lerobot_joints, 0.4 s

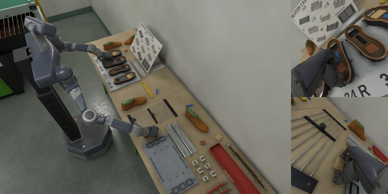R joints 77 73 -89 33 114 -52 -61, 472 -660 846, 3 0 -100, 100 4 3, 27, tips 16 18 106, 16 75 107, 7 44 69, -10 41 61, -22 40 55. L joints 63 52 -95 116 26 -78 50, 456 177 890, -1 0 -100, -100 2 1, 25, tips 16 -19 107, 16 -75 108, 6 -43 72, -10 -41 64, -22 -40 57. Torso joints 586. Base. Camera 164 -1225 2129, 27 55 -79, 89 -46 -2
{"right_j1.pos": 77.0, "right_j2.pos": 73.0, "right_j3.pos": -89.0, "right_j4.pos": 32.9, "right_j5.pos": 113.8, "right_j6.pos": -52.0, "right_j7.pos": -60.6, "right_grip.pos": 28, "right_thumb_x.pos": 15.7, "right_thumb_y.pos": 18.2, "right_thumb_z.pos": 106.4, "right_index_x.pos": 16.2, "right_index_y.pos": 75.3, "right_index_z.pos": 107.4, "right_middle_x.pos": 6.6, "right_middle_y.pos": 44.2, "right_middle_z.pos": 68.6, "right_ring_x.pos": -9.6, "right_ring_y.pos": 41.2, "right_ring_z.pos": 60.7, "right_little_x.pos": -21.6, "right_little_y.pos": 40.3, "right_little_z.pos": 55.1, "left_j1.pos": 62.7, "left_j2.pos": 52.2, "left_j3.pos": -94.7, "left_j4.pos": 115.7, "left_j5.pos": 26.3, "left_j6.pos": -77.7, "left_j7.pos": 49.6, "left_grip.pos": 26, "left_thumb_x.pos": 16.1, "left_thumb_y.pos": -18.9, "left_thumb_z.pos": 106.7, "left_index_x.pos": 16.3, "left_index_y.pos": -74.6, "left_index_z.pos": 107.8, "left_middle_x.pos": 6.4, "left_middle_y.pos": -43.4, "left_middle_z.pos": 72.2, "left_ring_x.pos": -9.8, "left_ring_y.pos": -40.6, "left_ring_z.pos": 63.9, "left_little_x.pos": -21.6, "left_little_y.pos": -40.2, "left_little_z.pos": 57.4, "t1.pos": 586.2, "forward.pos": 0.0, "left.pos": 0.0, "turn_left.pos": 0.0}

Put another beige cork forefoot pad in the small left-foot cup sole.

{"right_j1.pos": 80.1, "right_j2.pos": 77.4, "right_j3.pos": -89.2, "right_j4.pos": 40.2, "right_j5.pos": 112.0, "right_j6.pos": -54.4, "right_j7.pos": -54.2, "right_grip.pos": 24, "right_thumb_x.pos": 16.8, "right_thumb_y.pos": 19.8, "right_thumb_z.pos": 106.4, "right_index_x.pos": 16.4, "right_index_y.pos": 72.5, "right_index_z.pos": 106.8, "right_middle_x.pos": 6.6, "right_middle_y.pos": 43.8, "right_middle_z.pos": 68.9, "right_ring_x.pos": -9.6, "right_ring_y.pos": 41.3, "right_ring_z.pos": 60.6, "right_little_x.pos": -21.3, "right_little_y.pos": 40.3, "right_little_z.pos": 55.1, "left_j1.pos": 55.1, "left_j2.pos": 55.8, "left_j3.pos": -84.7, "left_j4.pos": 111.6, "left_j5.pos": 28.4, "left_j6.pos": -86.0, "left_j7.pos": 55.9, "left_grip.pos": 27, "left_thumb_x.pos": 16.2, "left_thumb_y.pos": -17.8, "left_thumb_z.pos": 106.7, "left_index_x.pos": 16.5, "left_index_y.pos": -75.5, "left_index_z.pos": 107.9, "left_middle_x.pos": 6.4, "left_middle_y.pos": -43.4, "left_middle_z.pos": 74.0, "left_ring_x.pos": -9.8, "left_ring_y.pos": -40.6, "left_ring_z.pos": 65.5, "left_little_x.pos": -21.7, "left_little_y.pos": -39.1, "left_little_z.pos": 59.0, "t1.pos": 587.0, "forward.pos": 0.0, "left.pos": -0.2, "turn_left.pos": 0.0}
